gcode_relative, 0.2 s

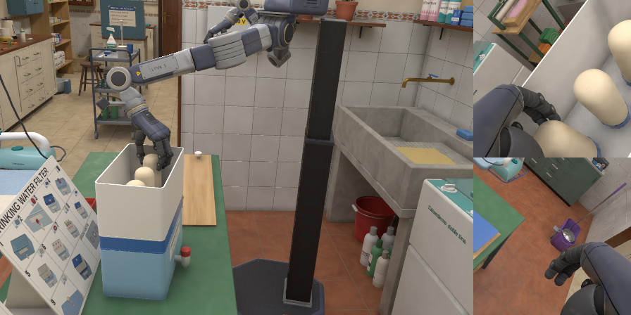R 386 -335 475, 0 0 -100, 94 33 0, 53, tips 15 13 124, 24 81 126, 7 81 125, -10 40 66, -21 39 59. L 357 624 285, 0 0 -100, 95 -30 1, 45, tips 15 -17 125, 24 -76 126, 6 -77 126, -10 -40 66, -22 -39 59. Base. Camera -23 1652 740, 13 -92 -37, -98 -16 6

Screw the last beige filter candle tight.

T1 G91 G1 X0.6 Y-0.1 Z-0.2 A0.0 B0.0 C0.0 S52.8
T2 G91 G1 X0.8 Y0.9 Z-0.1 A0.4 B0.0 C-19.6 S27.7
T2 M100 (thumb) -0.2 -8.4 -2.3
T2 M100 (index) -0.6 4.3 -1.6
T2 M100 (middle) 0.0 5.2 -2.4
T2 M100 (ring) 0.0 0.0 -1.5
T2 M100 (little) 0.5 0.0 -1.1
